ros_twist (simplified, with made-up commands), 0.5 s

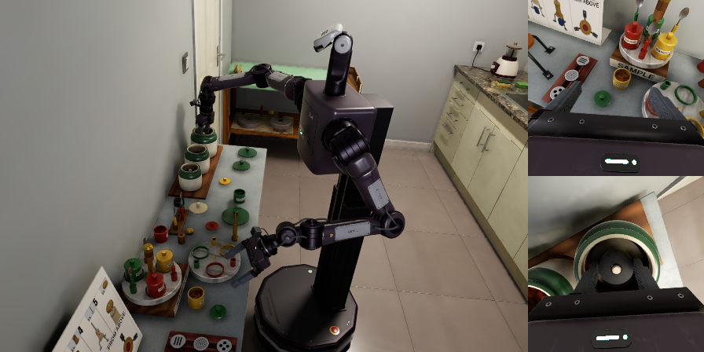R 457 -663 892, 11 -8 -99, -61 -80 0, 55. L 449 336 921, 82 4 -58, 5 -100 0, 110. Base. Camera 588 1168 1832, -21 -81 -55, -98 21 7

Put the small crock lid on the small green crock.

right_twist: {linear: {x: -0.001, y: 0.000, z: 0.003}, angular: {x: 0.00, y: 0.00, z: 0.00}}
right_gripper: {position: 0.070}
left_twist: {linear: {x: 0.000, y: 0.000, z: 0.000}, angular: {x: 0.00, y: 0.00, z: 0.00}}
left_gripper: {position: 0.110}
cmd_vel: {linear: {x: 0.000, y: 0.000}, angular: {z: 0.000}}
